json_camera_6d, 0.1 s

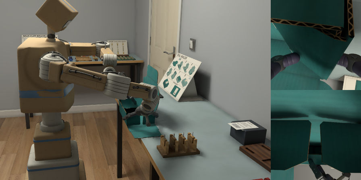R 26 146 1491, -18 41 89, -97 5 -22, 126, tips 0 -89 137, 0 86 139. L -5 78 1676, 62 76 19, -22 -6 97, 44, tips 0 30 132, 0 -31 136. Base. Camera 589, 2 -96 -27
{"right": {"position": [0.026, 0.146, 1.491], "rotation": [0.133, 0.912, -0.388, -0.974, 0.048, -0.221], "gripper": 0.126, "thumb": [0.000, -0.089, 0.137], "index": [0.000, 0.086, 0.139]}, "left": {"position": [-0.005, 0.078, 1.676], "rotation": [-0.755, 0.643, -0.130, -0.222, -0.065, 0.973], "gripper": 0.044, "thumb": [0.000, 0.030, 0.132], "index": [0.000, -0.031, 0.136]}, "base": [0.000, 0.000, 0.000]}

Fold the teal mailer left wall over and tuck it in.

{"right": {"position": [0.026, 0.146, 1.491], "rotation": [0.134, 0.912, -0.389, -0.974, 0.048, -0.222], "gripper": 0.126, "thumb": [0.000, -0.087, 0.138], "index": [0.000, 0.084, 0.140]}, "left": {"position": [-0.005, 0.092, 1.683], "rotation": [-0.782, 0.620, -0.063, -0.227, -0.189, 0.955], "gripper": 0.014, "thumb": [0.000, 0.020, 0.128], "index": [0.000, -0.013, 0.130]}, "base": [0.000, 0.000, 0.000]}
